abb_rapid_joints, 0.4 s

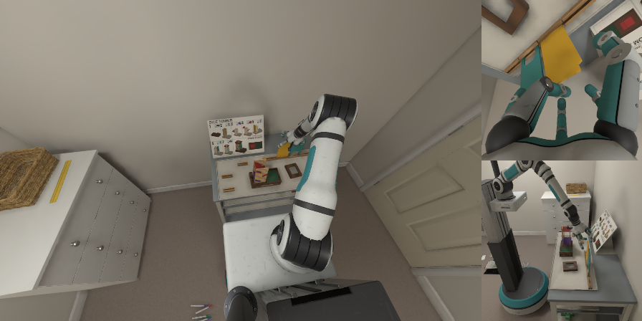R joints 26 55 87 34 19 -58, 693 -262 225, 41 0 -91, 91 0 41, 63, tips 0 12 130, 76 -25 146, 31 43 147, -31 43 147, -76 -24 147. Torso joints 914. Base. Camera 15 174 1050, 57 -9 -82, -15 -99 0
MoveAbsJ [26.4,55.0,87.2,34.5,19.0,-57.6], vmax, fine, tool0;
g_MoveTo 62.7;
Set_thumb [0.0,12.2,130.5];
Set_index [75.9,-24.8,146.4];
Set_middle [31.3,42.8,146.8];
Set_ring [-31.0,42.6,146.8];
Set_little [-75.9,-24.2,146.6];
Set_torso [914.3];
Set_base [0.0,0.0,0.0];

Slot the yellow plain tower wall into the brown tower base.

MoveAbsJ [26.4,59.8,84.7,38.5,17.2,-61.8], vmax, fine, tool0;
g_MoveTo 62.4;
Set_thumb [0.0,10.9,131.1];
Set_middle [31.5,43.2,146.8];
Set_ring [-31.3,42.6,146.9];
Set_little [-76.3,-24.2,146.5];
